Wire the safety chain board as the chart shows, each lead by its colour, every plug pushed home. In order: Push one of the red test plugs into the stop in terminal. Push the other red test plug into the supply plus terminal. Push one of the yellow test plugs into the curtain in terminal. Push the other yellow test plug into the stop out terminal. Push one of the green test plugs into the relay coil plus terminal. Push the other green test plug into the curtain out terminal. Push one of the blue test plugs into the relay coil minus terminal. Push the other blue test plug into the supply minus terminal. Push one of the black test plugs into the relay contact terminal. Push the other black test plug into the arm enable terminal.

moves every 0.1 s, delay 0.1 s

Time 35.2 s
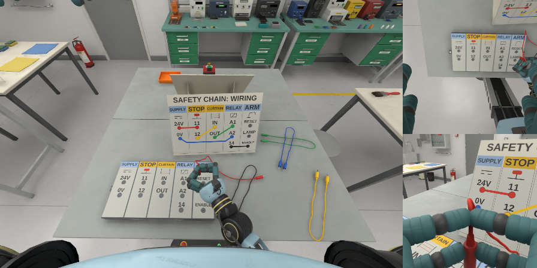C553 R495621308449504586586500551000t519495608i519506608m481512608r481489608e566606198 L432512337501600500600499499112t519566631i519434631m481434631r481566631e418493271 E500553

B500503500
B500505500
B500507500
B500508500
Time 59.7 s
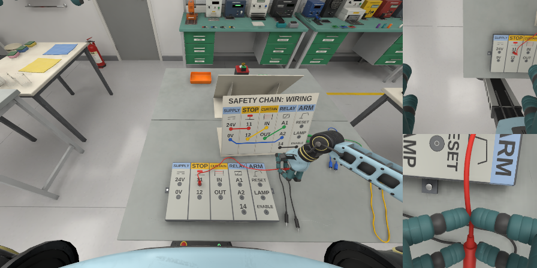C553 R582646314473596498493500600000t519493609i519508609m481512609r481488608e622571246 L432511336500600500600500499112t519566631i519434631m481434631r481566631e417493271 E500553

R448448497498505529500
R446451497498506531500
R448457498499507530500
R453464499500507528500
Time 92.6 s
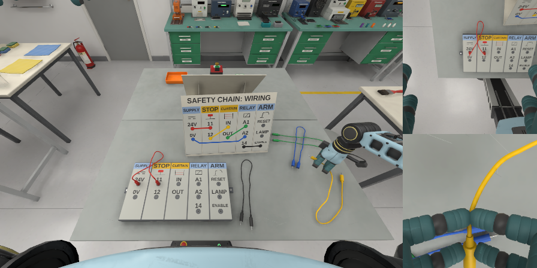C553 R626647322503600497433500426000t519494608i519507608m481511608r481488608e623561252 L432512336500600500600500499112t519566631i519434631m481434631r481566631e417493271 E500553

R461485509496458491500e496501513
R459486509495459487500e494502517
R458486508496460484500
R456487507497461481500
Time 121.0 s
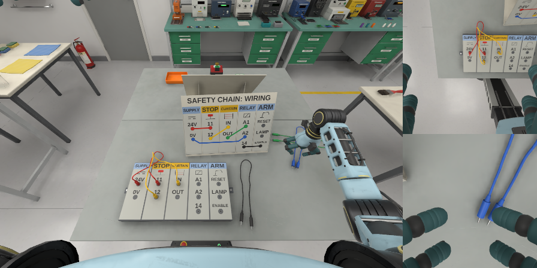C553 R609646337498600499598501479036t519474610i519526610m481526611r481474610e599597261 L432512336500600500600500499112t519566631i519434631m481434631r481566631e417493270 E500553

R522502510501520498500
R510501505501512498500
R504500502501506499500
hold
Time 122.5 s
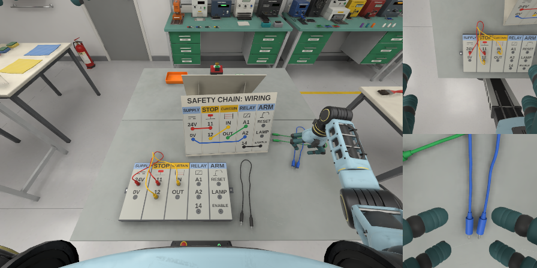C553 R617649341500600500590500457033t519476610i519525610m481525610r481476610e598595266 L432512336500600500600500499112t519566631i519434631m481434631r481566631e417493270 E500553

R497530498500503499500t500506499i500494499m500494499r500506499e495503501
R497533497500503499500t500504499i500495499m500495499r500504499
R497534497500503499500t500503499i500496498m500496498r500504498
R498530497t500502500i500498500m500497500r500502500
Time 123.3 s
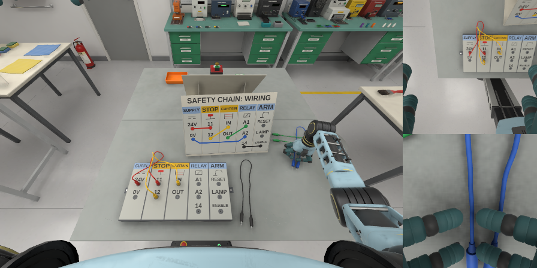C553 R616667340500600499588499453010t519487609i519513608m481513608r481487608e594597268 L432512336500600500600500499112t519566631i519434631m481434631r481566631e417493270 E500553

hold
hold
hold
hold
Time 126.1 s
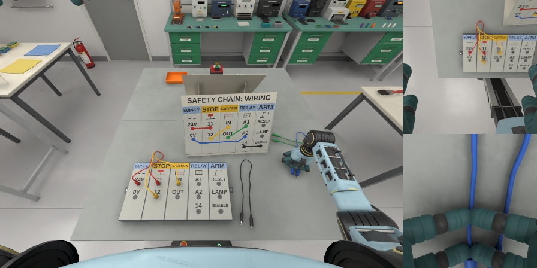C553 R610668329501600500588499453000t519494610i519506610m481508608r481492608e596602255 L432511336500600500600500499112t519566631i519434631m481434631r481566631e417493270 E500553

R482501462
R482501462
R482500463
R483501463
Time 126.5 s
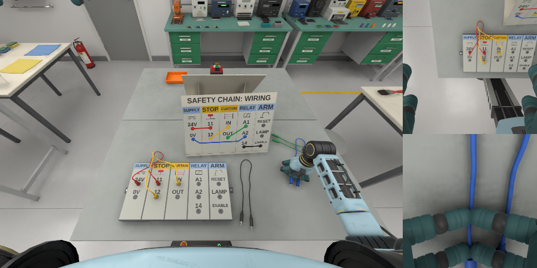C553 R605668317501600500588499453000t519494610i519506610m481508608r481492608e596605243 L432512336500600500600500499112t519566631i519434631m481434631r481566631e417493271 E500553

R483501463e501499465
R483501463
R483500463
R483501463
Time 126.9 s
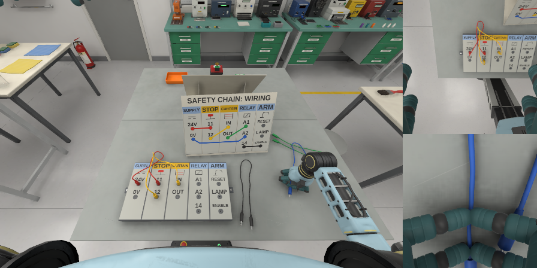C553 R600668306501600500588499453000t519494610i519506610m481508608r481492608e597605231 L432512336500600500600500499112t519566631i519434631m481434631r481566631e417493271 E500553

R482500463
R484500466
R486500471
R490501478
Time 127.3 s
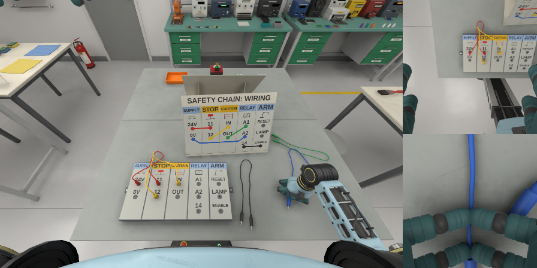C553 R594668295501600500589499453000t519494610i519506610m481508608r481492608e595604220 L432512336500600500600500499112t519566631i519434631m481434631r481566631e417493271 E500553

R493501484
R495501490
hold
hold
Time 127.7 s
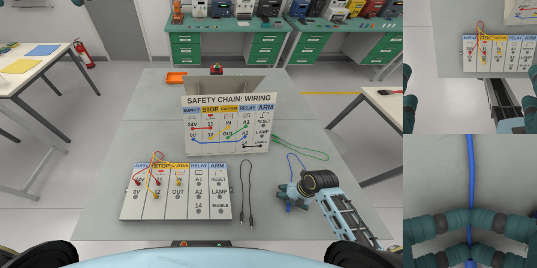C553 R592668291500600500588499453000t519494610i519506610m481508608r481492608e594603215 L432512337500600500600500499112t519566631i519434631m481434631r481566631e417493271 E500553

hold
hold
R500500498
Rt500501498i500497497m500500499r500500499
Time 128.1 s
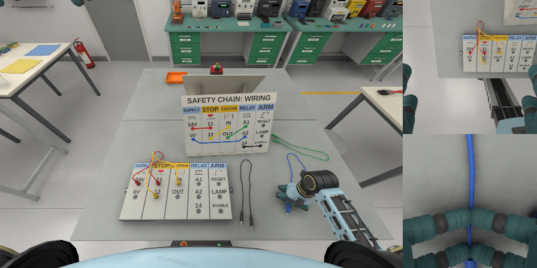C553 R592668290500600499588499453000t519494610i519506610m481508608r481492608e594603215 L432512337500600500600500499112t519566631i519434631m481434631r481566631e417493271 E500553

R500499499t500491500i500508500m500508501r500492501
R500498499t500482501i500518501m500516502r500484502
Ri500519501m500518502r500482502
R500496499t500487501m500513502r500487502
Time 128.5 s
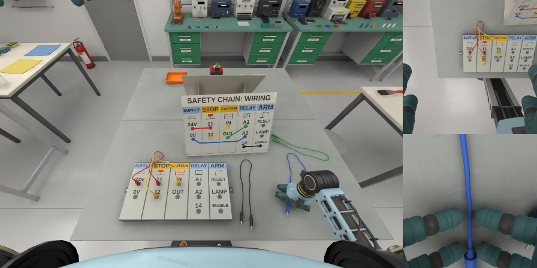C553 R592668290500600499588499453016t519483610i519516610m481517610r481483609e594603215 L432512337500600500600500499112t519566631i519434631m481434631r481566631e417493271 E500553

R500494499
R500489499i500503500
R499479499m500501500e506495499
R500470500500498500500t500499500e509494500
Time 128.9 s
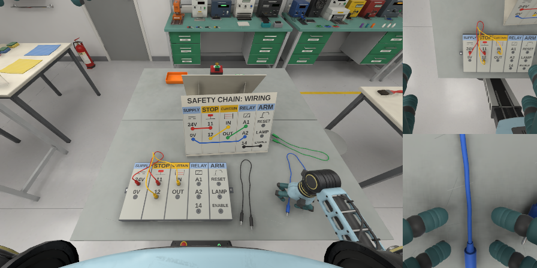C553 R592665290500600499588499453036t519474611i519526611m481526611r481474611e594603214 L432512337500600500600500499112t519566631i519434631m481434631r481566631e417493271 E500553

R501466502500490500500e515491503
R503468506500480500500
R504476509500469500500
R505484512500463501500
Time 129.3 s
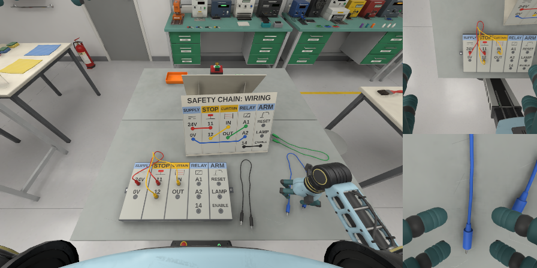C553 R592655291501600500594499466036t519474611i519526611m481526611r481474611e598600215 L432512337500600500600500499112t519566631i519434631m481434631r481566631e417493271 E500553

R505490513499459501500
R505492514499458501500
R505493515499458500500
R505494515500458500500
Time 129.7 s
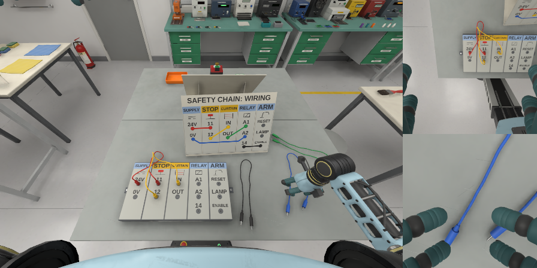C553 R594651296500600499599500511036t519474611i519526611m481526611r481474611e606595220 L432512337500600500600500499112t519566631i519434631m481434631r481566631e417493271 E500553

R505494515500458500500
R505494516500458500500
R505494516499458500500
R505494516499458500500
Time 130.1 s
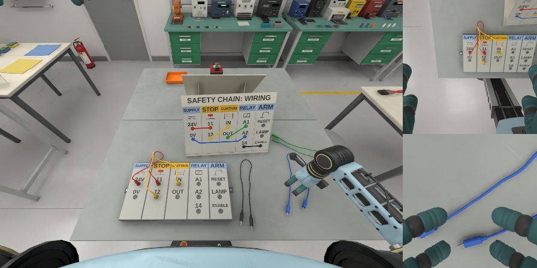C553 R596650301501600499583500555036t519474611i519526611m481526611r481474611e612590226 L432511336500600500600500499112t519566631i519434631m481434631r481566631e417493271 E500553

R505494516500458500500
R505494516500458500500
R504494516500458499500
R504494516500458499500
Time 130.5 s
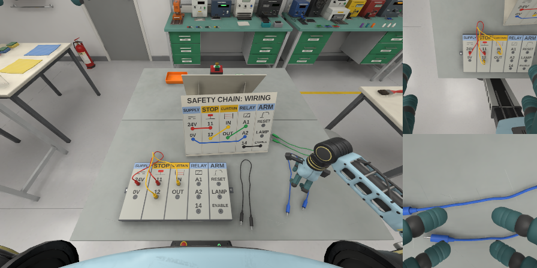C553 R597648307502600498548501588036t519474611i519526611m481526611r481474611e616585233 L432511336500600500600500499112t519566631i519434631m481434631r481566631e417493271 E500553

R504493516500458499500
R505493515500458500500
R505493515500457500500
R505493515500457500500
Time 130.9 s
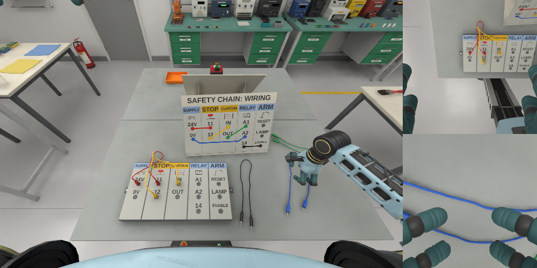C553 R599646312503600499503501600036t519474611i519526611m481526611r481474611e617582239 L432511336500600500600500499112t519566631i519434631m481434631r481566631e417493271 E500553

R504493515501458500500
R504493515501458500500
R504493514501458500500
R504493514500458500500
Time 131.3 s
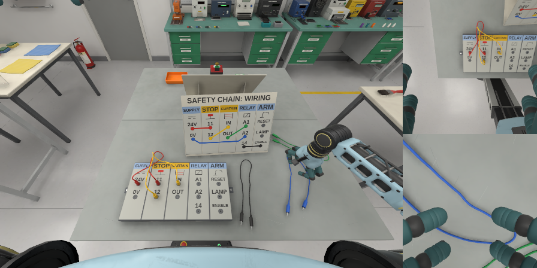C553 R601644317503600501456500590036t519474611i519526611m481526611r481474611e618580243 L432511336500600500600500499112t519566631i519434631m481434631r481566631e417493271 E500553

R504493514500457500500
R504494514500457500500
R504494513500457500500
R505494513500458500500
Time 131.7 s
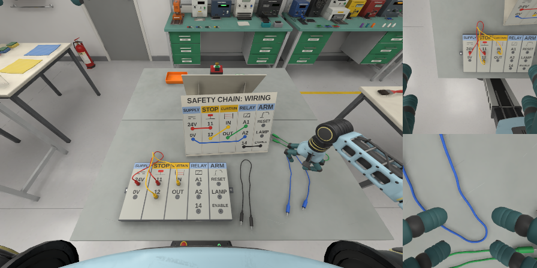C553 R602643322502600502419500559036t519474611i519526611m481526611r481474611e618579246 L432511336500600500600500499112t519566631i519434631m481434631r481566631e417493271 E500553

R505494512500458500500
R504495512500458500500
R504496512500458500500
R504497511500458500500
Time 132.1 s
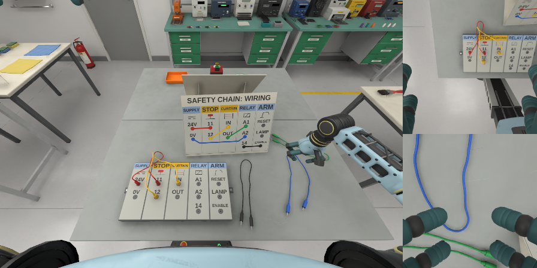C553 R604641327500600502401500515036t519474611i519526611m481526611r481474611e618578250 L432511336500600500600500499112t519566631i519434631m481434631r481566631e417493271 E500553

R504497511499458500500
R503498510499457500500
R503501510499457499500
R503503509500458499500
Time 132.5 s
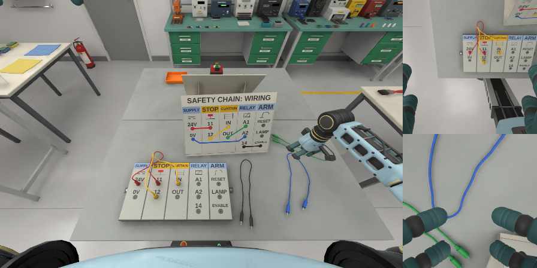C553 R605641330499600500405499468036t519474611i519526611m481526611r481474611e617578254 L432511336500600500600500499112t519566631i519434631m481434631r481566631e417493270 E500553

R503505507500462499500
R502508505500467500500
R501511504500476500500
R501512502500484499500
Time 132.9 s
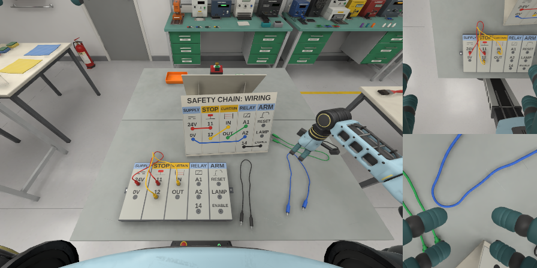C553 R607643333499600500427499432036t519474611i519526611m481526611r481474611e615579257 L432511336500600500600500499112t519566631i519434631m481434631r481566631e417493270 E500553

R500509500
R500505499501496499500
hold
R499500499
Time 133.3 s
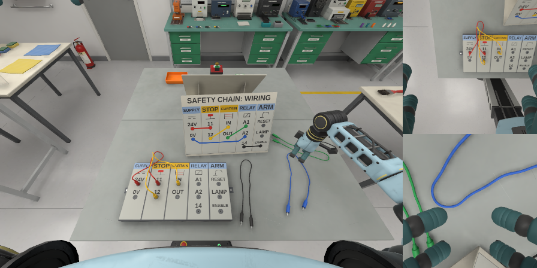C553 R607646333500600500434500425036t519474611i519526611m481526611r481474611e614580258 L432511336500600500600500499112t519566631i519434631m481434631r481566631e417493270 E500553

hold
R499499499
B503500500
B511500500
B522500500
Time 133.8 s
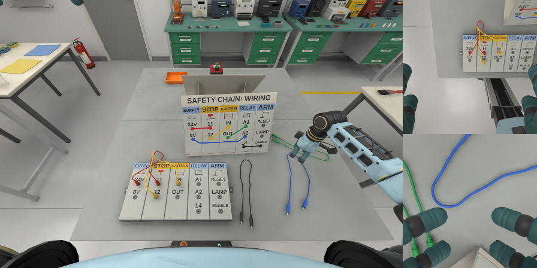C553 R607646334500600500435500424036t519474611i519526611m481526611r481474611e614580258 L432511336500600500600500499112t519566631i519434631m481434631r481566631e417493271 E500553

B533500500
B541500500
B545500500
B546500499
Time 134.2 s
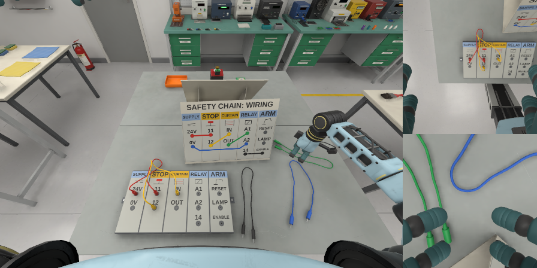C553 R607646334500600500435501424036t519474611i519526611m481526611r481474611e614580259 L432511337500600500600500499112t519566631i519434631m481434631r481566631e417493272 E500553

B544500499
B538500500
B529500500
B518500500
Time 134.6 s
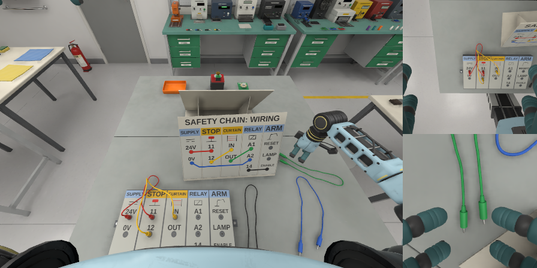C553 R607646333500600500435500424036t519474611i519526611m481526611r481474611e615580256 L432512336500600500600500499112t519566631i519434631m481434631r481566631e417493269 E500553

B507500500
hold
hold
hold
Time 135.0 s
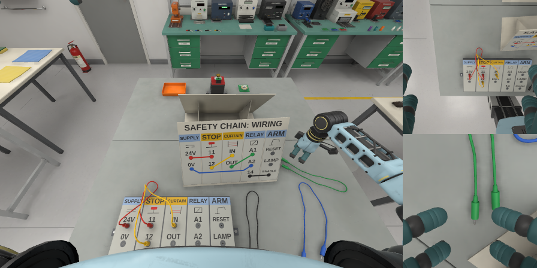C553 R607646333500600500435500424036t519474611i519526611m481526611r481474611e615579256 L432511335500600500600500499112t519566631i519434631m481434631r481566631e416493269 E500553

hold
R499502502t500501499i500500499r500500499 L499501503
R500508500t500503498i500497498m500497498r500503498 L499500500
R500515498500501500500
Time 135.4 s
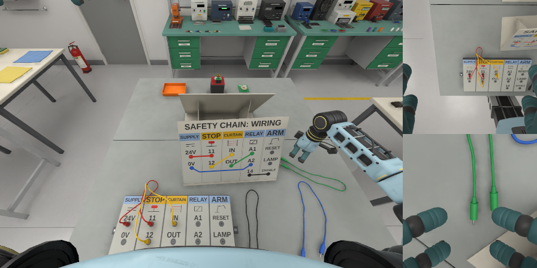C553 R607646334500600500435500424036t519474611i519526610m481526611r481474611e614580258 L432512336500600500600500499112t519566631i519434631m481434631r481566631e417493271 E500553

R501525497500503500500t500504499i500496499r500504499
R502533498500505500500t500505500i500495500m500496500r500505500
R502538499500506500500t500505500i500495500m500495500r500505500
R502538500500505500500t500501500i500499500m500499500r500501500
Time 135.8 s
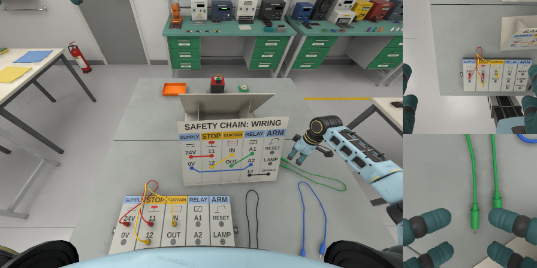C553 R607653334500600499433500426028t519478609i519522609m481523609r481477609e612583259 L432511336500600500600500499112t519566631i519434631m481434631r481566631e417493271 E500553

R500534499t500502499i500496498m500496498r500504498
R500528499t500501500i500499500m500499500r500501500
R500520498t500503499i500496498m500496498r500504498
R499512499t500504498i500494497m500494497r500506497
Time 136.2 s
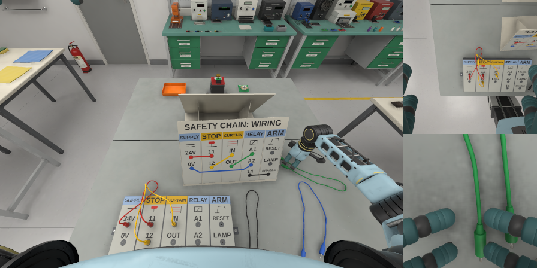C553 R608665333500600499430499429021t519481608i519519608m481520608r481481608e609587260 L432511336500600500600500499112t519566631i519434631m481434631r481566631e417493270 E500553

R499506499t500500501i500500501m500499501r500500501
R499503499
Rr500497502
R500501499t500497501
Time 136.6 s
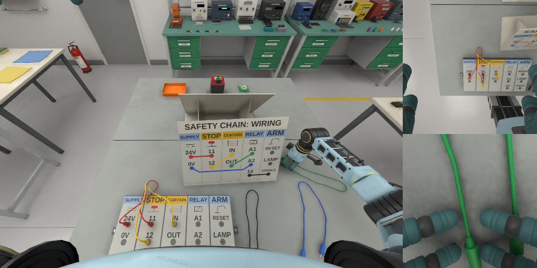C553 R608668334500600499429499429017t519484608i519516608m481517608r481484608e607588261 L432511336500600500600500499112t519566631i519434631m481434631r481566631e417493270 E500553

Rt500497501i500502501m500502501r500497501
hold
Rt500498502m500503502r500497502
Rt500504501i500496501m500496501r500504501
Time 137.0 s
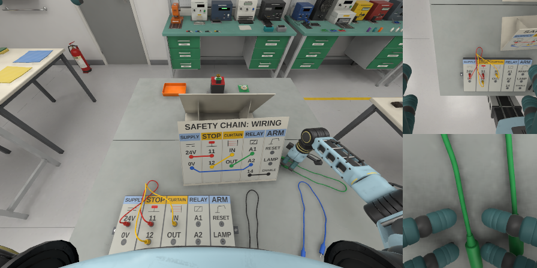C553 R608668334500600500429500429020t519482608i519518608m481518608r481482608e608588261 L432511336500600500600500499112t519566631i519434631m481434631r481566631e417493271 E500553

hold
Rt500505500
Rt500505500i500495500m500495500r500505500
Rt500505500i500495500m500495500r500504500
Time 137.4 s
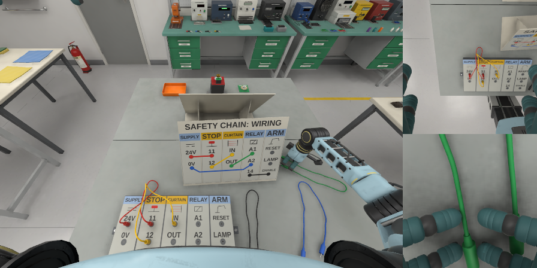C553 R608668334500600500429500429011t519486609i519514609m481514609r481486609e608588261 L432511336500600500600500499112t519566631i519434631m481434631r481566631e417493271 E500553

Rt500504501m500500501r500500501
Rt500504501i500496501
Rt500505500i500495500
Rt500505500i500495500
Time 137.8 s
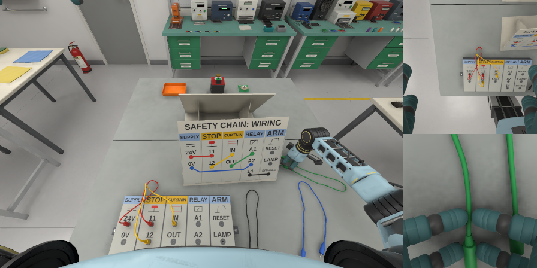C553 R608668334500600500429500429001t519491609i519509609m481513609r481487609e608588261 L432511336500600500600500499112t519566631i519434631m481434631r481566631e417493271 E500553

Rt500505500i500495500
Rt500501500i500499500
R499502498t500502498i500496497m500495498r500504498
Rt500505496i500492494m500492495r500508495
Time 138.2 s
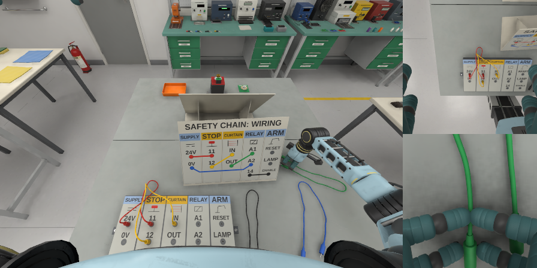C553 R608668334500600499429500429000t519493610i519508610m481513609r481486609e608588262 L432511336500600500600500499112t519566631i519434631m481434631r481566631e417493271 E500553

Rt500506495i500490493m500490494r500510494
R500501499
Ri500491494
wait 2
R501493496t500506496i500490493m500491494r500509494
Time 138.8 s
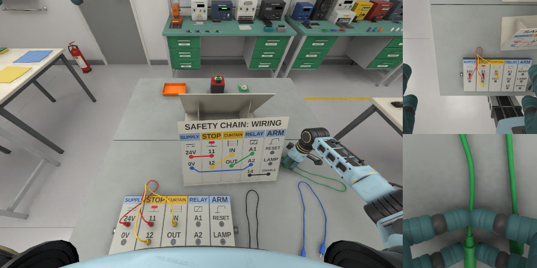C553 R608668334500600499429500429000t519494609i519507609m481511608r481488608e608588261 L432511336500600500600500499112t519566631i519434631m481434631r481566631e417493271 E500553

R502483493r500510494
R504462486500501500500t500507495
R506443480500503500500
R505436478501512501500
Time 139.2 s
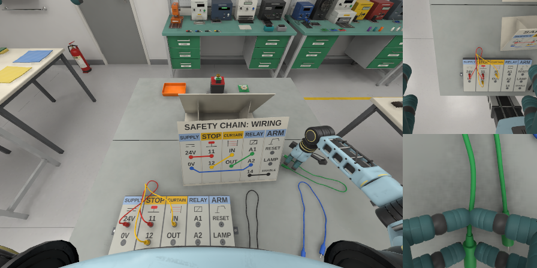C553 R609661331500600500429500430000t519494609i519507609m481511608r481489608e610586258 L432511336500600500600500499112t519566631i519434631m481434631r481566631e417493270 E500553

R503438480502523502500
R502446484502533503500
R501454488502539503500m500490493
R501460491501542502500
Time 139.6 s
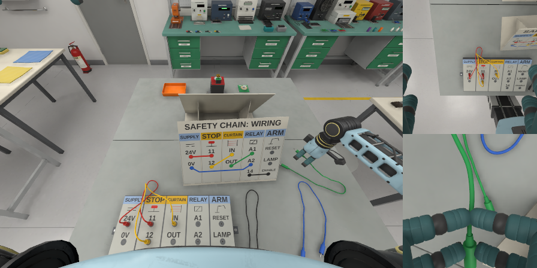C553 R610642326499600503413501450000t519494609i519507609m481511608r481489609e619575250 L432511336500600500600500499112t519566631i519434631m481434631r481566631e417493271 E500553

R501464492500543501500
R501465493498544501500
R501466494497544501500
R502467495495543501500
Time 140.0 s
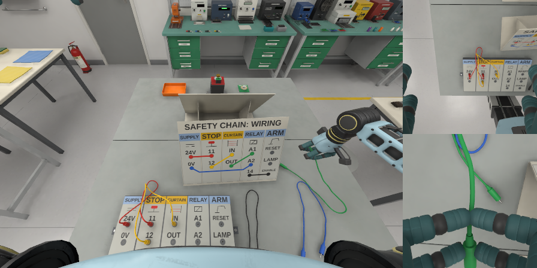C553 R611630324500600503400500496000t519494609i519507609m481511608r481489609e623568246 L432511336500600500600500499112t519566631i519434631m481434631r481566631e417493271 E500553

R502467496494543501500
R503468497494543502500
R503468498494543503500
R503467498493543504500
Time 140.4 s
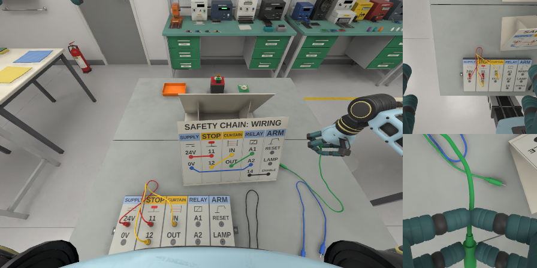C553 R612620323498600498410499544000t519494609i519507609m481511608r481489609e623566247 L432511336500600500600500499112t519566631i519434631m481434631r481566631e417493270 E500553

R503467498493542505500
R503466498493542507500
R504465499493542508500e500492508
R504464499494542510500e501490507
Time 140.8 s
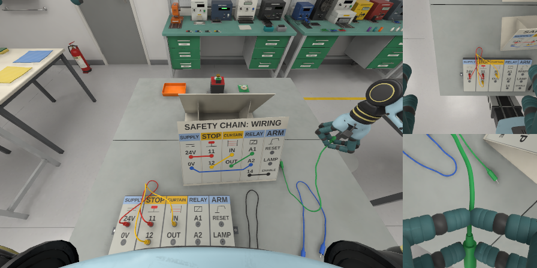C553 R613609322490599493441499581000t519494609i519507609m481511608r481489609e622566250 L432511336500600500600500499112t519566631i519434631m481434631r481566631e417493270 E500553

R505462500495541511500e501492504
R505461500496541514500
R506459500497540515500
R507457501498540517500
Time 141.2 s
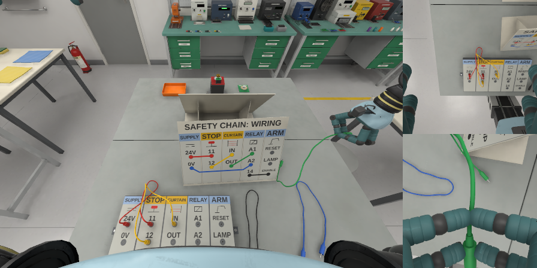C553 R614597323474596496484500599000t519494609i519507609m481511608r481489609e623563251 L432511336500600500600500499112t519566631i519434631m481434631r481566631e417493270 E500553

R508455501500539519500
R508452502503538521500
R508449503506536522500e505490482
R509445504510534524500
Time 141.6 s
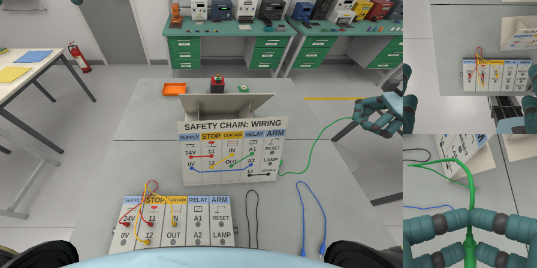C553 R617582324456589513528500596000t519494609i519507609m481511608r481489609e624559247 L432511336500600500600500499112t519566631i519434631m481434631r481566631e417493270 E500553

R510441504512533524500
R513437504516532525500
R514434504517531524500
R514435503516529519500e498511496
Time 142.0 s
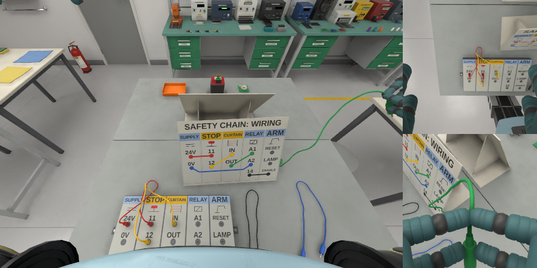C553 R620562327444571543561500579000t519494609i519507609m481511608r481488609e624562244 L432511336500600500600500499112t519566631i519434631m481434631r481566631e417493271 E500553

R513439502512525513500
R511449499508517507500
R508461498i500490492
R504476498
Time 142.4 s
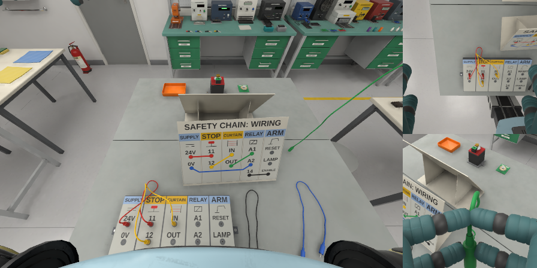C553 R625544329449556565579501561000t519494608i519507609m481511608r481488609e624564243 L432511336500600500600500499112t519566631i519434631m481434631r481566631e417493271 E500553

hold
hold
hold
hold
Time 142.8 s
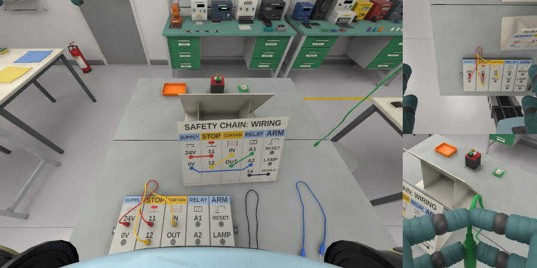C553 R626540329450555567581501559000t519494608i519507609m481511608r481488609e625560242 L432511336500600500600500499112t519566631i519434631m481434631r481566631e417493271 E500553

hold
hold
hold
R498499498
